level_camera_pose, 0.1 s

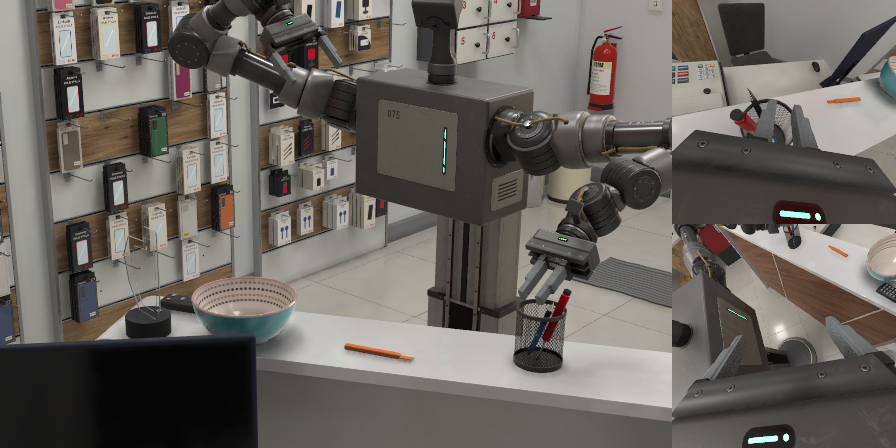R -43 384 2146, 55 68 -49, -77 19 -61, 110. L 327 653 1606, -59 49 -64, -73 0 68, 22. Camera 1875, 0 32 95, 100 0 0
R489596787555568451423519439110 L582663651441549436427500568022

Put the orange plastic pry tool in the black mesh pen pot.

R489596786
